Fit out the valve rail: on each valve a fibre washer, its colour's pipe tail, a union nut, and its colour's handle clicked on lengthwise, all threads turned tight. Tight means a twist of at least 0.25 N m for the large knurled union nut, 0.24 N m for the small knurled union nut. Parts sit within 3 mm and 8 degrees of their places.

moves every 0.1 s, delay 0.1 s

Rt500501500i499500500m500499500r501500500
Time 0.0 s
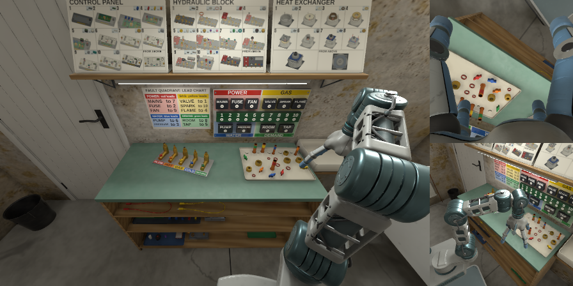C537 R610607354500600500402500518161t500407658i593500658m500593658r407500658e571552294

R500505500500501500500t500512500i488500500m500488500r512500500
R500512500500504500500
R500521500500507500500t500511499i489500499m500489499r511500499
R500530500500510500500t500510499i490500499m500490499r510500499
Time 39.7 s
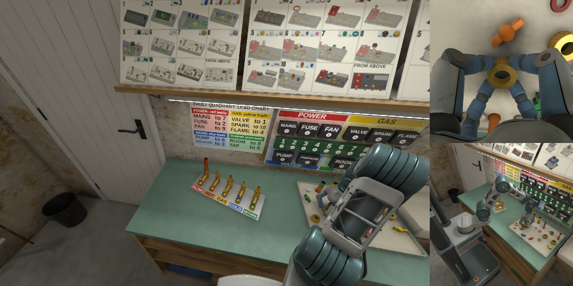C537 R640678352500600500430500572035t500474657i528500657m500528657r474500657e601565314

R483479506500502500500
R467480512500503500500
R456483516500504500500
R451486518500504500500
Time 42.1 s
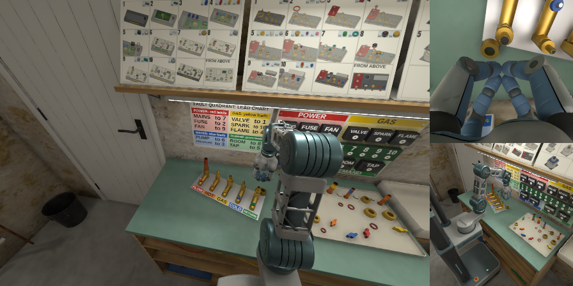C537 R560652380501600500450500586006t500488658i513500657m500513658r488500658e552555315

R501500500500499500500t500492499i507500499m500507499r492500499
R501500500499497500500t500483500i519500500m500520499r479500499
R502501501499494501500t500480499i522500499m500522498r478500498
R504501501498489502500t500482499m500518499r482500499
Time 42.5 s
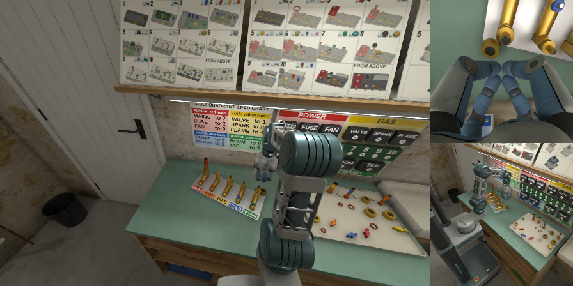C537 R560652380501600499448501585017t500482658i518500658m500518658r482500658e552556316

R506502501497485502500t500490499
R507502502497483502500i504500500m500504500
R506502502497482503500
R507502502497482503500
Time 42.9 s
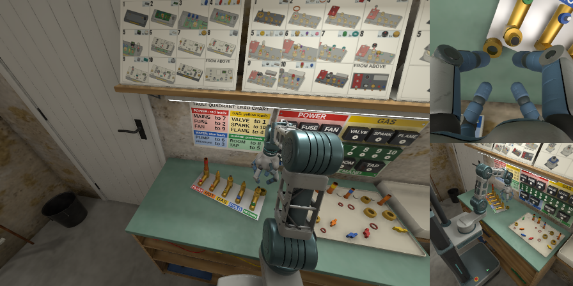C537 R562653380498600495432502573052t500465657i535500657m500535657r465500657e555557319

R507503502497482504500
R506503502497482504500
R506503502498482504500
R506504502498482504500
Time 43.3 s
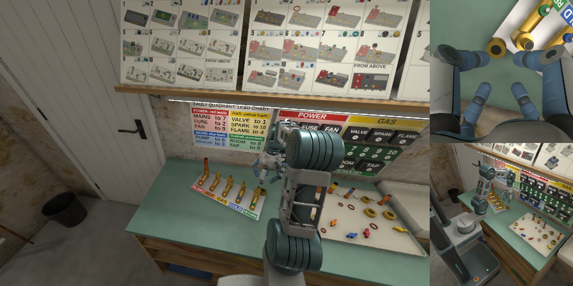C537 R565654381495599490415501553052t500465657i535500658m500535657r464500657e559559323

R506506501497482504500
R506508502497483505500
R505510501497484505500
R504515499498487505500
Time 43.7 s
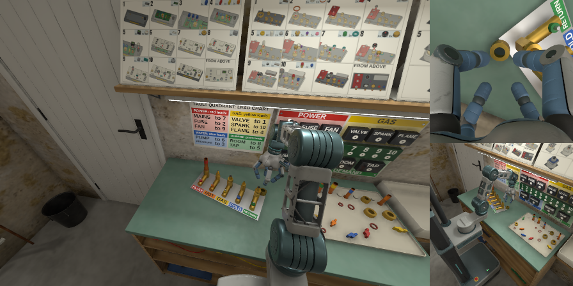C537 R567656382492598484404497529052t500465657i535500658m500535657r464500657e563562327

R502519498498490504500
R500523496498494503500
R498524496498497502500
R497522496498499501500
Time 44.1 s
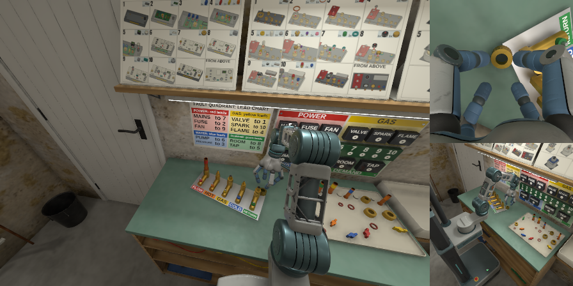C537 R568664381489597479401492514052t500465657i535500658m500535657r464500657e566565332

R498517498498500501500
R499509499
hold
hold
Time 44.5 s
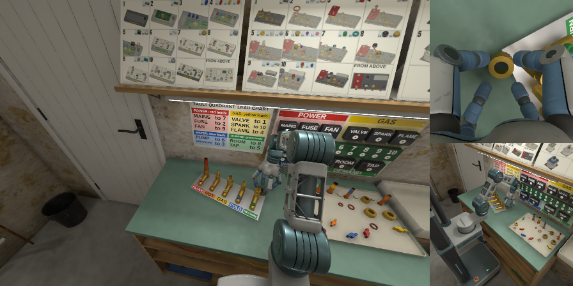C537 R567671380488596476401491513052t500465657i535500658m500535657r464500657e567568336

hold
R499506499
R499511497
R498514496
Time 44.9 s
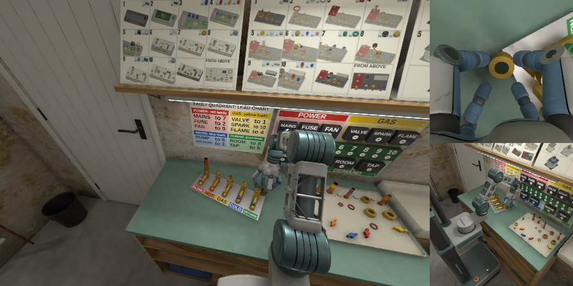C537 R567672380488596477401491513052t500465657i535500658m500535657r464500657e567568336

R499513497
R499508498
hold
R500500499
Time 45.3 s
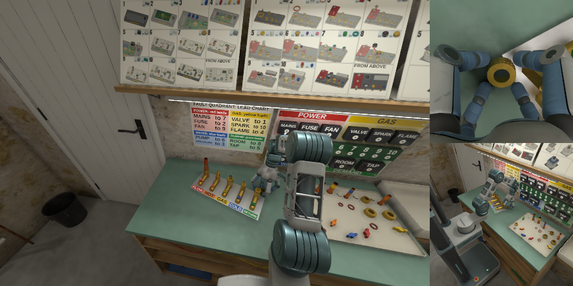C537 R566677378488596477401491513052t500465657i535500658m500535657r465500657e567570337

Rt500505500i495500500m500496500r504500500
hold
Rt500505500i495500500m500496500r504500500
Rt500505500i495500500m500496500r504500500
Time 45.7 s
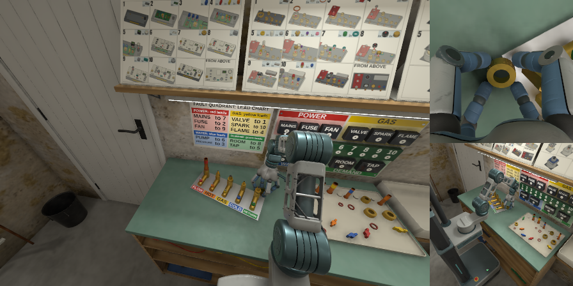C537 R566677378488596477401491513046t500468657i532500658m500533657r467500657e567569337

Rt500505500i495500500m500496500r504500500
Rt500505500i495500500m500496500r504500500
Rt500499500i499500500m500501500r501500500
Rt500505497i491500496m500492497r508500497
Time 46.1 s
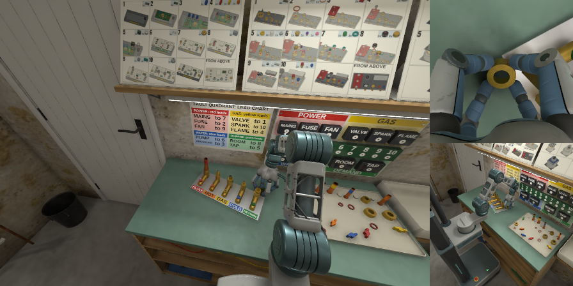C537 R566677378488596477401491513039t500472658i528500658m500530658r471500658e567569337

Rt500511495i482500492m500483493r516500493
Rt500516493i476500488m500477489r523500489
Rm500478490r522500490
Rt500514494i478500489
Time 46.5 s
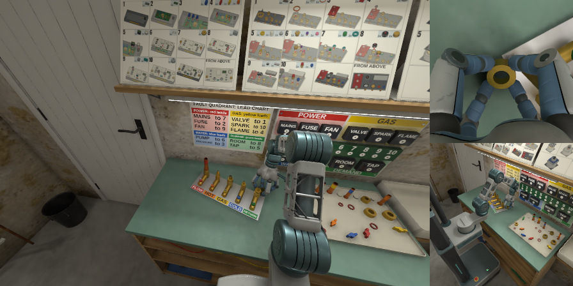C537 R566677378488596477401491513035t500474657i526500657m500528657r472500657e567570337

Rt500509496i485500493m500486494r514500494
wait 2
R501493501501500499500m500485494
R501484502502501498500
R502473503504502498500
R503465504505503497500
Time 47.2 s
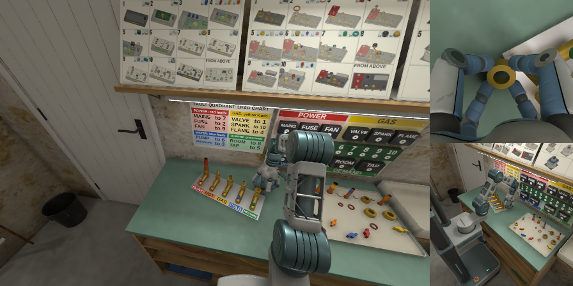C537 R567674379489597478401492514036t500474657i527500657m500528657r472500657e566568335

R503461505505504496500t500511496i482500492m500483493r517500493
R500461506504505496500t500512495i480500491m500481491r519500491
R492464508504508496500t500514494i478500489m500478490r521500490
R483468509504512496500
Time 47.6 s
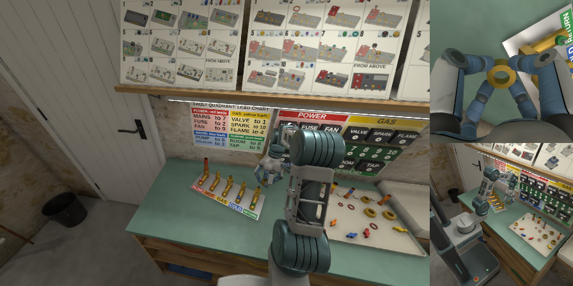C537 R568659381493599486402496519036t500474657i527500657m500528657r472500657e564561327

R472476510503515497500m500479490
R465484510502516497500
R462490511501517497500
R460491510501518498500
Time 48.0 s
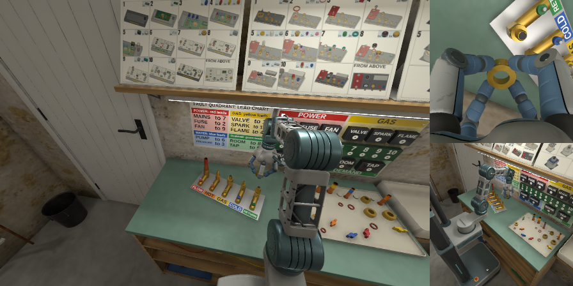C537 R557648385496600492408499538035t500474656i526500657m500528657r472500657e557558323

R460491510501518498500
R461490510502518498500
R461491511502518498500
R461491510502518498500
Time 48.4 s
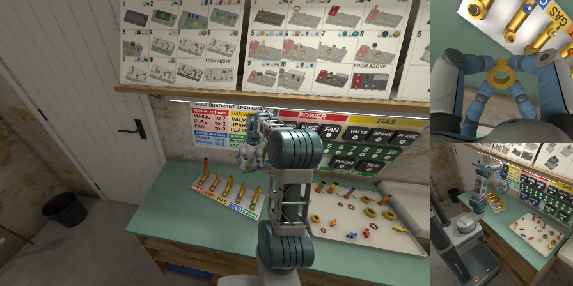C537 R542645389497600494419501559035t500474656i526500657m500528657r472500657e547559324

R461491510501518499500
R459491511502518499500
R457492513502517499500
R453492514502517499500
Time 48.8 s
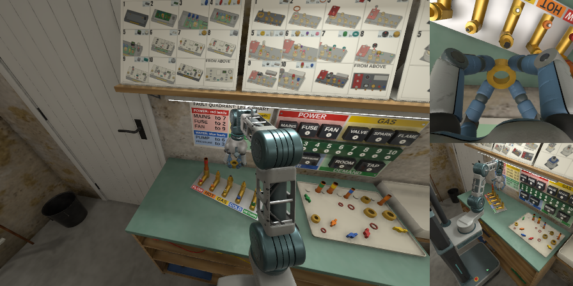C537 R526641393499600497438501578035t500474656i526500657m500528657r472500657e537560326

R451493515501516499500
R451495516501514500500
R453497516501511500500
R457498515501509500500
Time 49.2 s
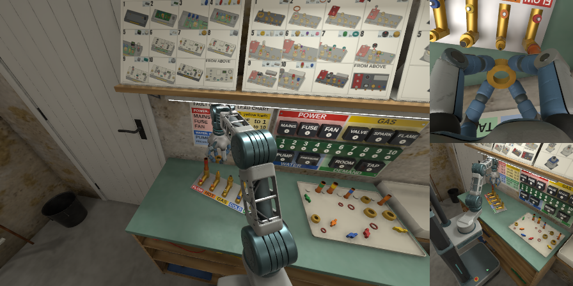C537 R503637400500600499460501592035t500474656i526500657m500528657r472500657e525566332

R468500511501506500500
R480502507501503500500
R492501504
hold
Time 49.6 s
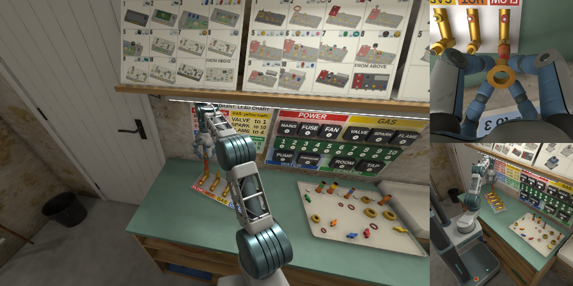C537 R489637404501600500470500595035t500474656i526500657m500528657r472500657e516574338

R500500500500500501500
hold
hold
hold
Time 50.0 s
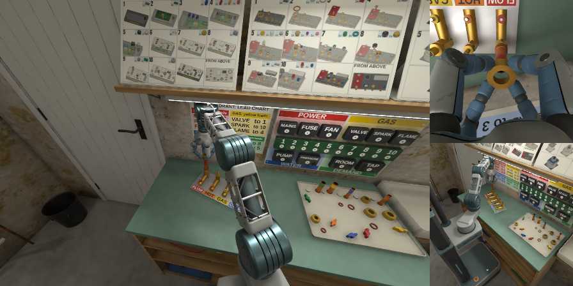C537 R488638405500600500470500595035t500474656i526500657m500528657r472500657e516574338

R500504499
R500508499
R500510499
R500510499
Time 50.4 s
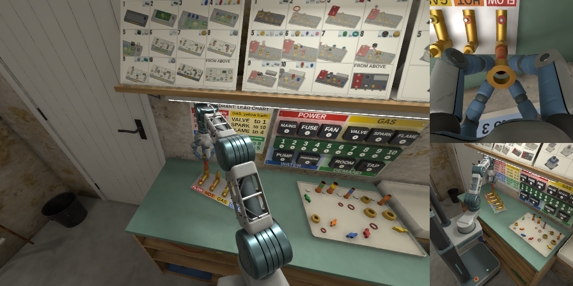C537 R488639405500600500470500595035t500474656i526500657m500528657r472500657e516574338

R500510499
R500508500
R500505500
hold
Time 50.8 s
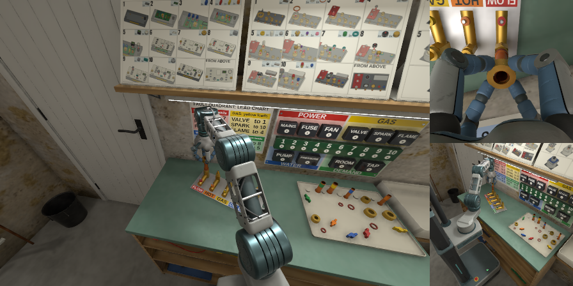C537 R488643404500600500470500595035t500474656i526500657m500528657r472500657e516574338

hold
hold
R500506500
R500514500
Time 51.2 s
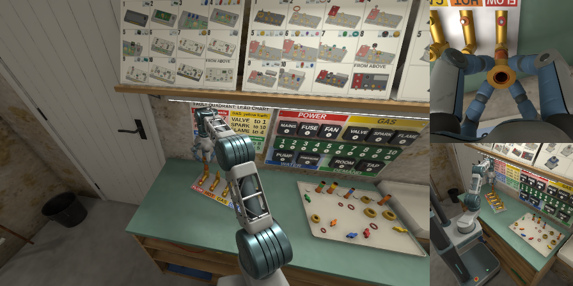C537 R488644404500600500470500595035t500474656i526500657m500528657r472500657e516574338

R500523500
R500528500
R501526500
R501520500
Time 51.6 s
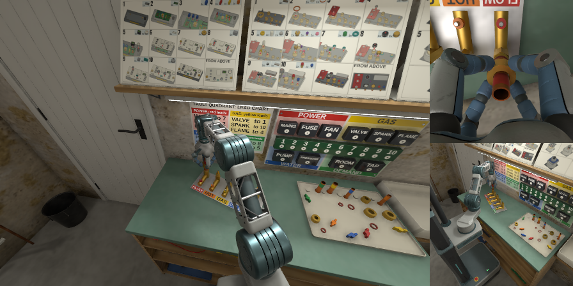C537 R488654404500600500470500595035t500474656i526500657m500528657r472500657e515575339

R500514500t500513495m499478490r522500490
R500510500
R500505500
hold
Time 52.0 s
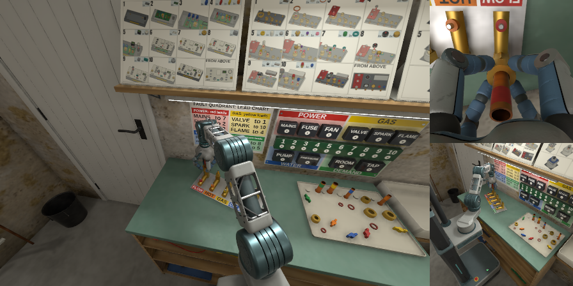C537 R488660405500600500470500595035t500474657i526500657m500528657r472500657e515577340

hold
R500501500500522500500
R500501500500543500500
R500501500500552500500
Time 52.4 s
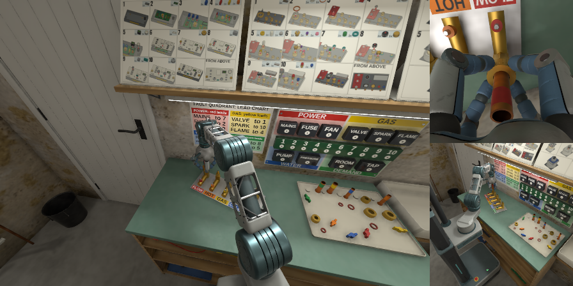C537 R488660405500600500490500600035t500474657i526500657m500528657r472500657e515576340

R500501501500553500500
R500501501500553500500
R500501501500553500500
R500501501500553500500
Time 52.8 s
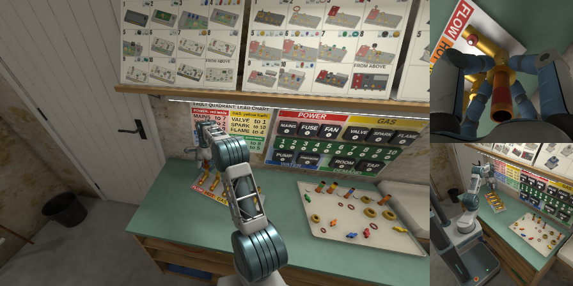C537 R488660405500600500562500578035t500474657i526500657m500528657r472500657e513577339

R500501501500553500500
R500501501500553500500
R500501501500552500500e493504498
R500501501500552500500
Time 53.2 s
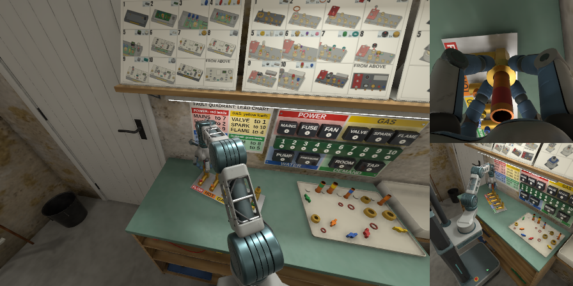C537 R488660405500600500599500512035t500474657i526500657m500528657r472500657e511577339

R501500501500553500500
R501500501500553500500
R501501501500549500500
R501501501500531500500
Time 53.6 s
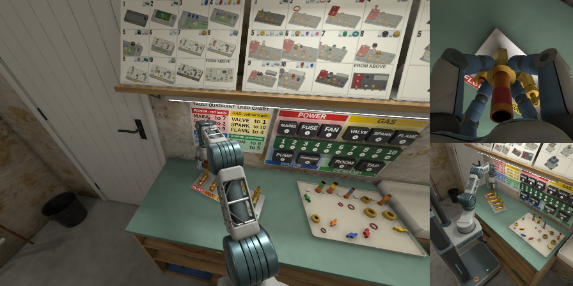C537 R489660405500600500580500440035t500474657i526500657m500528657r472500657e509579338

R500500501501512500500
hold
hold
R500501501500503500500t500510496i484500493m499483493r517500493
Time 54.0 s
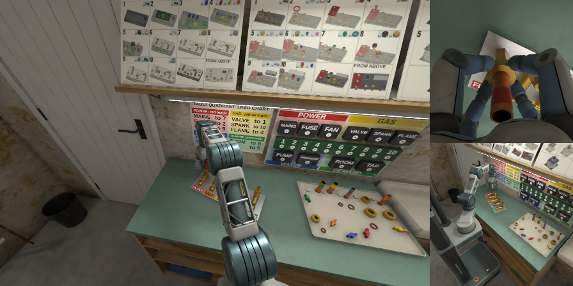C537 R489660405500600500567500426035t500474657i526500657m500528657r472500657e508579338

R500501500500506500500t500503499i494500498m500494498r506500498
R500501500500502500500t500499500i501500500m500501500r499500500
R500502499500492500500t500497500i503500500m500503500r497500500
R500502499500472500500t500495500i505500500m500505500r495500500
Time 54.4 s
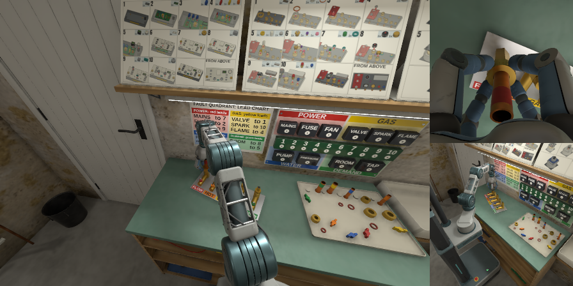C537 R489660405500600500565500424038t500472657i528500657m500530657r471500657e508579338

R500501499500455500500t500494500i506500500m500506500r494500500
R501500500500447500500t500494500i505500500m500503500r496500500
R500499500500445500500t500497500r499500500
R500500500500445500500i501500500
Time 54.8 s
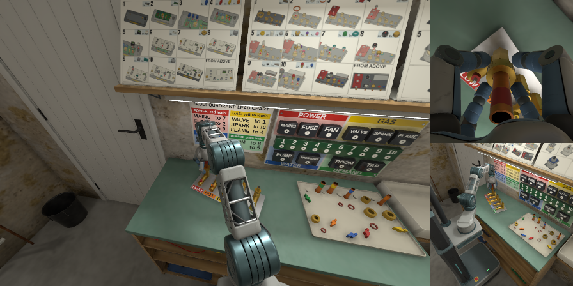C537 R489661405500600500598500478050t500465657i534500657m500535657r465500657e509578338

R500500500499446500500
R500500500499446500500
R500500500500445500500
R500500500500445501500
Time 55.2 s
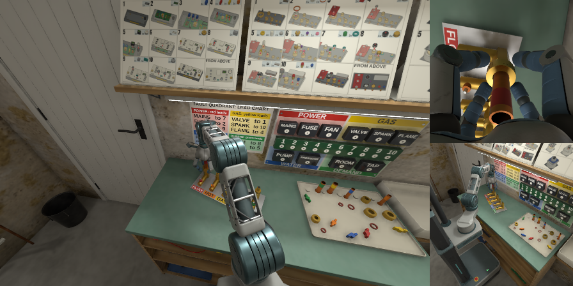C537 R489661405500600500584500555051t500465657i534500657m500534657r466500657e511577339

R501499500500446500500e502500501
R501500500500446500500
R499500499500446500500
R500500500500446500500
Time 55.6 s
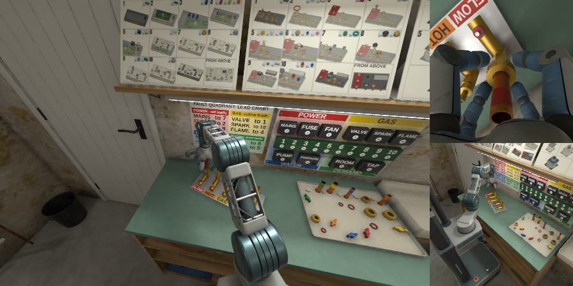C537 R489660405500600500519500598051t500465657i534500657m500534657r466500657e513577339

R501500500500446500500
R500500500500446500500
R500500500500446500500
R500500500500445500500
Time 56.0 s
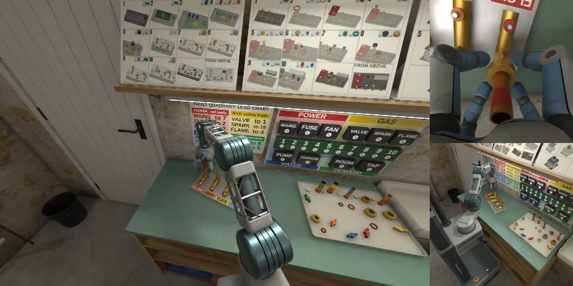C537 R489661405500600500443500582051t500465657i534500657m500534657r466500657e515577340

R500500500500445500500
R500499500500446499500
R500500500500446499500
R500500500500446500500
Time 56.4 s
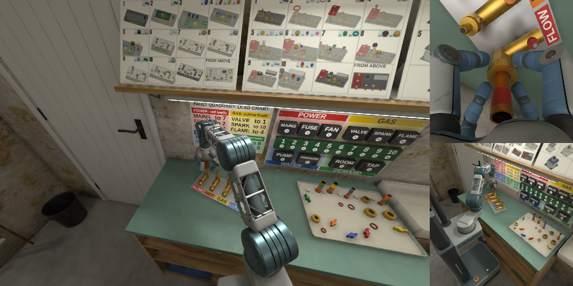C537 R489660405500600500404500527051t500465657i534500657m500534657r466500657e517577341

R501500500500446500500
R501500500500446500500
R499500499500445500500
R499499500500445500500
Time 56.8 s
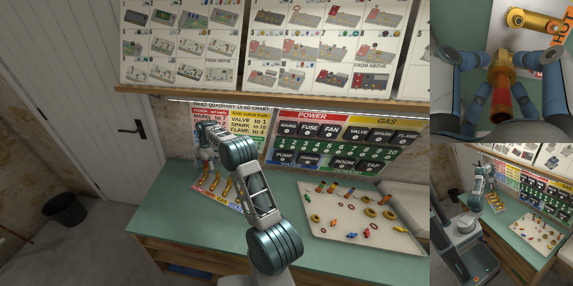C537 R489661405500600500419500441051t500465657i534500657m500534657r466500657e519578342

R500499500500446500500
R501500500500446500500
R501500500500449500500t500504500i495500500m500496500r504500500
R500500500500464500500
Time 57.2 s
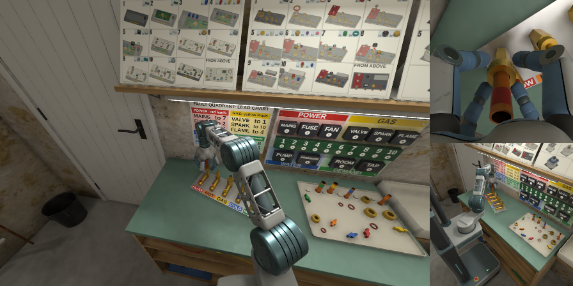C537 R489660405500600500485500401050t500465657i534500657m500534657r466500657e521579342

R499500500500482500500t500504500
R500500500500497500500t500504500i495500500m500496500r504500500
R501500500500508500500t500504500m500496500r504500500
R500500500500527500500t500504500
